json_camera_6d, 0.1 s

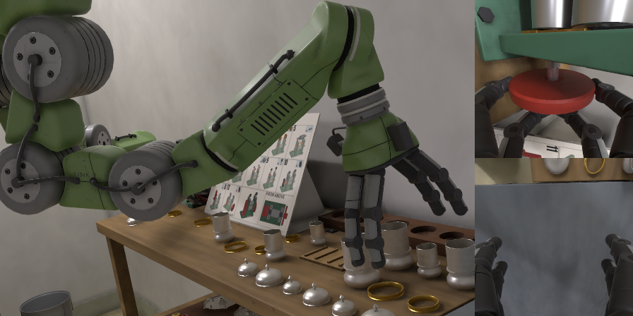R 212 89 754, 37 92 10, 81 -37 46, 126, tips 18 -74 147, 18 74 147, -18 74 147, -18 -74 147. L -79 82 1832, 76 45 47, 42 -89 18, 90, tips 19 51 146, 18 -56 146, -18 -5 145, -18 4 145. Base. Camera 430, -17 -97 -16
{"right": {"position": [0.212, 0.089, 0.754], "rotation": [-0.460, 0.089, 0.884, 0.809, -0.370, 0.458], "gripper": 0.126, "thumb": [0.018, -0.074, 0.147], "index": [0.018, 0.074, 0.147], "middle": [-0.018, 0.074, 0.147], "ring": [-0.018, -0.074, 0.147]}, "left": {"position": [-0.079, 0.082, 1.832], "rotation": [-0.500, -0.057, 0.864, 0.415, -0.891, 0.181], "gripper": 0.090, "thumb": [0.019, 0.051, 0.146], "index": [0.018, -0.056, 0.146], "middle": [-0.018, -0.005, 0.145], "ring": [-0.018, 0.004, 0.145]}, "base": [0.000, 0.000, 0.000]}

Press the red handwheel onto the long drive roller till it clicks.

{"right": {"position": [0.212, 0.089, 0.754], "rotation": [-0.460, 0.088, 0.884, 0.809, -0.370, 0.458], "gripper": 0.126, "thumb": [0.018, -0.074, 0.147], "index": [0.018, 0.074, 0.147], "middle": [-0.018, 0.074, 0.147], "ring": [-0.018, -0.074, 0.147]}, "left": {"position": [-0.084, 0.081, 1.839], "rotation": [-0.501, -0.059, 0.864, 0.415, -0.892, 0.180], "gripper": 0.075, "thumb": [0.019, 0.008, 0.137], "index": [0.018, 0.006, 0.130], "middle": [-0.018, 0.036, 0.110], "ring": [-0.018, -0.038, 0.109]}, "base": [0.000, 0.000, 0.000]}
